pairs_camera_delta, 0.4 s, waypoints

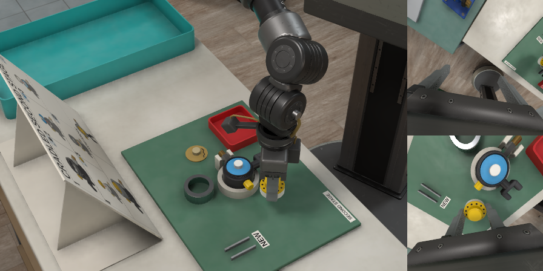R 131 93 1254, 3 71 70, 12 -70 70, 46. L 410 70 1026, 3 71 70, -80 -40 44, 110. Camera 1024, -3 -71 -70

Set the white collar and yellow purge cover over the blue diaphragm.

R: position x=-55 y=-58 z=+13 rotation rx=+0.0 ry=+0.1 rz=+0.0 grip=-10 | L: position x=-1 y=+0 z=+0 rotation rx=+0.0 ry=+0.1 rz=+0.0
